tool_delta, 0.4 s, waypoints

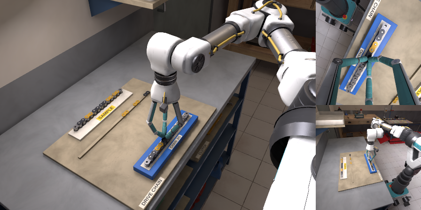R 4 624 584, -2 100 -5, -83 1 56, 3, tips 0 -10 199, 4 2 198, -7 7 199. Base. Camera 694, -2 65 76, 100 3 0

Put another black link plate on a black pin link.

R500501505499500500497t500504499i500500500m503495498 B500500500
